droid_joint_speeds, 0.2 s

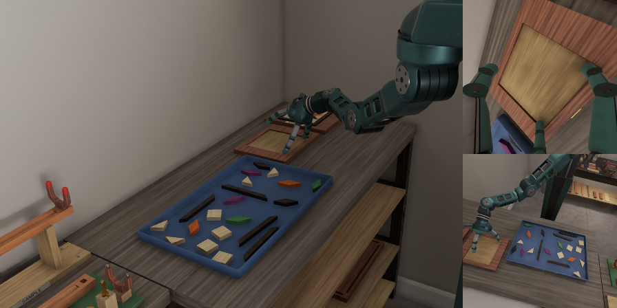R joints 46 49 40 64 -49 108, 635 -386 48, 50 0 -87, -87 0 -50, 148, tips 0 -84 153, 72 42 152, -73 42 152. Torso joints 664. Base. Camera -191 1090 791, 53 -73 -43, -82 -57 -5

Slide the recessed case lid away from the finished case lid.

[0.10, -0.27, 0.53, -0.15, -0.21, 0.24, 0.00, 0.000, 0.000, 0.000, 0.000, 0.000, 0.000, 0.000, 0.000, 0.000, 0.000, 0.000, 0.000, 0.00]
